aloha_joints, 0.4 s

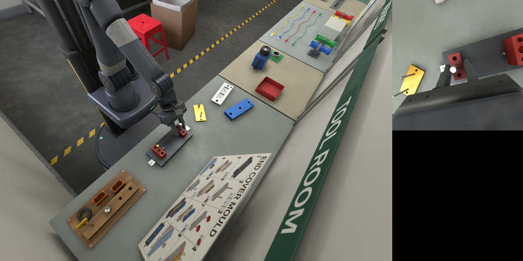R joints -1 11 115 -2 29 3, 446 6 47, 41 0 -91, -1 -100 0, 33. Torso joints 356. Base. Camera 711 -314 721, -26 46 -85, 78 62 9
[-0.023, 0.195, 2.011, -0.028, 0.508, 0.055, 0.30, 0.356, 0.000, 0.000, 0.000]

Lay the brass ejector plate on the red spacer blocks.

[-0.026, 0.181, 2.012, -0.030, 0.524, 0.058, 0.37, 0.356, 0.000, 0.000, 0.000]
